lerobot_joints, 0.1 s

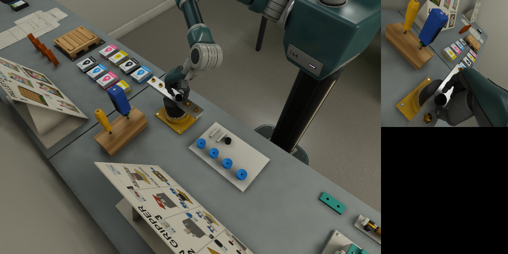R joints 118 39 -123 120 -103 95 -42, 481 -178 148, -1 0 -100, 46 -89 0, 18, tips 14 24 124, 15 70 125, 6 43 74, -10 40 66, -22 39 60. Torso joints 640. Base. Camera 731 334 765, -28 -50 -82, -83 56 -6
{"j1.pos": 118.3, "j2.pos": 39.3, "j3.pos": -122.8, "j4.pos": 119.9, "j5.pos": -102.5, "j6.pos": 95.1, "j7.pos": -41.8, "grip.pos": 19, "thumb_x.pos": 14.2, "thumb_y.pos": 23.5, "thumb_z.pos": 123.9, "index_x.pos": 15.1, "index_y.pos": 69.9, "index_z.pos": 125.2, "middle_x.pos": 6.3, "middle_y.pos": 43.0, "middle_z.pos": 74.2, "ring_x.pos": -10.3, "ring_y.pos": 40.2, "ring_z.pos": 65.8, "little_x.pos": -21.7, "little_y.pos": 38.7, "little_z.pos": 59.7, "t1.pos": 640.3, "forward.pos": 0.0, "left.pos": 0.0, "turn_left.pos": 0.0}

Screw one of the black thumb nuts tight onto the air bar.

{"j1.pos": 120.7, "j2.pos": 48.5, "j3.pos": -124.7, "j4.pos": 127.7, "j5.pos": -115.7, "j6.pos": 83.0, "j7.pos": -65.9, "grip.pos": 18, "thumb_x.pos": 14.4, "thumb_y.pos": 23.5, "thumb_z.pos": 123.9, "index_x.pos": 15.1, "index_y.pos": 69.0, "index_z.pos": 125.0, "middle_x.pos": 6.3, "middle_y.pos": 43.1, "middle_z.pos": 74.5, "ring_x.pos": -10.4, "ring_y.pos": 40.2, "ring_z.pos": 65.7, "little_x.pos": -21.5, "little_y.pos": 38.6, "little_z.pos": 59.8, "t1.pos": 640.3, "forward.pos": 0.0, "left.pos": 0.0, "turn_left.pos": 0.0}
